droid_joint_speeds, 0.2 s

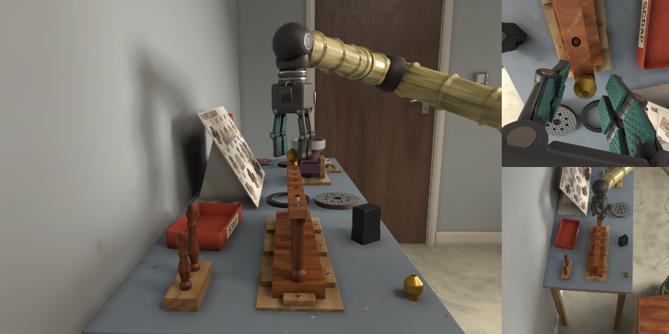R joints 118 47 79 101 110 96 -7, 725 -218 185, 1 0 -100, 87 -50 1, 48. Torso joints 440. Camera 759 612 321, 7 -98 -21, -100 -7 -3

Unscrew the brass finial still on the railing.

[-0.03, 0.01, -0.02, 0.04, -0.03, -0.05, 0.02, 0.57, 0.000]
